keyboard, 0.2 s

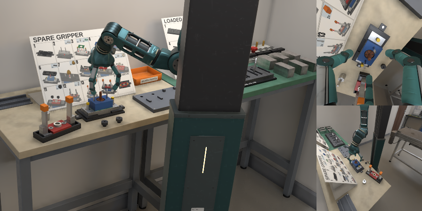R -169 705 1651, 0 100 0, 60 0 -80, 90, tips 0 -53 153, 46 27 153, -47 27 153. Base. Camera 821, 3 42 91, 100 -8 0

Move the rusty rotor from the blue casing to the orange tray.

> a1 f16 x20 thumb 0 4 0 index -5 -3 0 middle 4 -3 0
